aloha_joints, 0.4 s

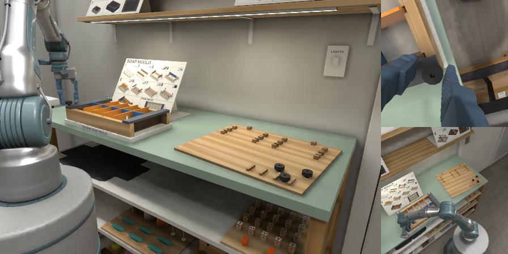R joints -35 26 96 0 57 -4, 488 322 100, 1 0 -100, -63 77 0, 38. Torso joints 104. Base. Camera -398 -600 359, 89 34 -30, 35 -94 1
[-0.614, 0.462, 1.668, -0.004, 1.000, -0.070, 0.42, 0.104, 0.000, 0.000, 0.000]

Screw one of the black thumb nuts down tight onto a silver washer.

[-0.597, 0.437, 1.709, 0.002, 0.988, -1.011, 0.42, 0.104, 0.000, 0.000, 0.000]
